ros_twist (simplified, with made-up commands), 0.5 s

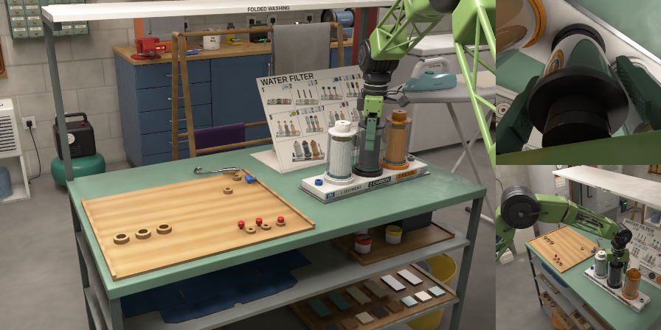R 953 -163 123, 0 0 -100, -85 52 0, 85. Base. Camera -224 540 592, 89 -26 -38, -28 -96 0

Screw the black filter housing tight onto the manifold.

twist: {linear: {x: 0.000, y: 0.000, z: 0.000}, angular: {x: -0.02, y: 0.01, z: 1.55}}
gripper: {position: 0.085}
cmd_vel: {linear: {x: 0.000, y: 0.000}, angular: {z: 0.000}}
